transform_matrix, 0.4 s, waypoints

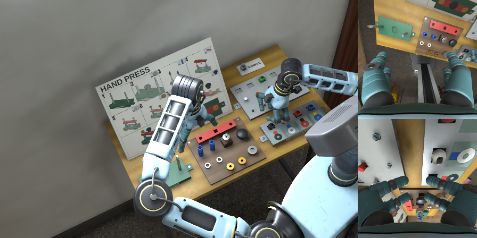R 444 -183 32, 9 30 -95, -97 24 -2, 27, tips 19 -22 109, 19 22 109, -19 21 109, -19 -21 109. L 465 120 244, 0 0 -100, 0 -100 0, 112, tips 19 66 131, 19 -66 131, -19 -66 131, -19 66 131. Base. Camera -139 514 1458, 47 -27 -84, -64 -77 -11
right matrix: -0.226 -0.969 0.095 0.444 -0.921 0.244 0.304 -0.183 -0.318 -0.018 -0.948 0.032; gripper: 0.027; thumb: 0.019 -0.022 0.109; index: 0.019 0.022 0.109; middle: -0.019 0.021 0.109; ring: -0.019 -0.021 0.109
left matrix: 1.000 0.001 -0.001 0.465 0.001 -1.000 0.001 0.120 -0.001 -0.001 -1.000 0.244; gripper: 0.112; thumb: 0.019 0.066 0.131; index: 0.019 -0.066 0.131; middle: -0.019 -0.066 0.131; ring: -0.019 0.066 0.131
base: 0.000 0.000 0.000

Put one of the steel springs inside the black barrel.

right matrix: -0.234 -0.970 0.056 0.510 -0.949 0.241 0.205 -0.153 -0.212 -0.005 -0.977 0.013; gripper: 0.028; index: 0.019 0.021 0.109; ring: -0.019 -0.020 0.109
left matrix: 1.000 0.001 -0.001 0.466 0.001 -1.000 0.000 0.120 -0.001 0.000 -1.000 0.244
